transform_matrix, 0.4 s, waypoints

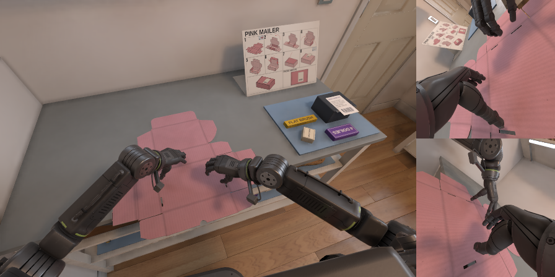R 419 -99 57, 21 27 -94, 57 75 34, 40, tips 13 13 104, 18 66 105, 3 66 105, -10 66 102, -23 68 92. L 493 38 31, 16 9 -98, -53 85 -1, 81, tips 13 11 103, 18 -89 104, 3 -90 105, -11 -90 102, -24 -88 86. Base. Head -11 50. Camera 127 -14 622, 62 -13 -77, -20 -98 0
right matrix: -0.796 0.569 0.206 0.419 0.605 0.747 0.274 -0.099 0.002 0.343 -0.939 0.057; gripper: 0.040; thumb: 0.013 0.013 0.104; index: 0.018 0.066 0.105; middle: 0.003 0.066 0.105; ring: -0.010 0.066 0.102; little: -0.023 0.068 0.092
left matrix: -0.836 -0.526 0.158 0.493 -0.519 0.851 0.086 0.038 -0.179 -0.010 -0.984 0.031; gripper: 0.081; thumb: 0.013 0.011 0.103; index: 0.018 -0.089 0.104; middle: 0.003 -0.090 0.105; ring: -0.011 -0.090 0.102; little: -0.024 -0.088 0.086
base: 0.000 0.000 0.000
head: -0.200 0.880

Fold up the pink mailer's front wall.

right matrix: -0.796 0.569 0.205 0.421 0.605 0.747 0.275 -0.101 0.003 0.343 -0.939 0.057; gripper: 0.041; thumb: 0.013 0.013 0.105; index: 0.018 0.065 0.105
left matrix: -0.836 -0.526 0.156 0.494 -0.519 0.850 0.086 0.036 -0.178 -0.009 -0.984 0.031; thumb: 0.013 0.010 0.103; index: 0.018 -0.088 0.105; middle: 0.004 -0.090 0.105
base: -0.001 -0.063 0.114
